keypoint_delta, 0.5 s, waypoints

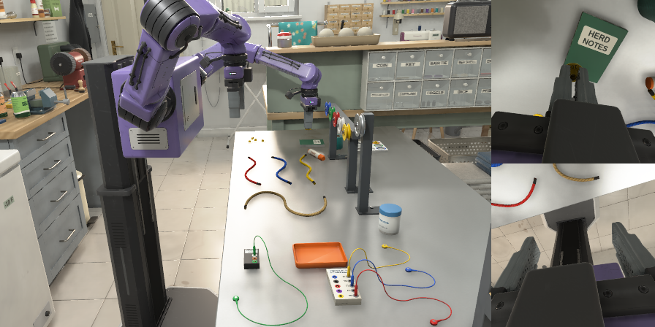R -35 270 1177, 0 100 0, -11 0 -99, 94. L 241 470 1704, -2 100 1, 9 1 -100, 9. Base. Camera 1348, -1 35 94, 100 4 0

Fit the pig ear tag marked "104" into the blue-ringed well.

R500500500500500501500500501 L628489452502500507504501489 B500500500
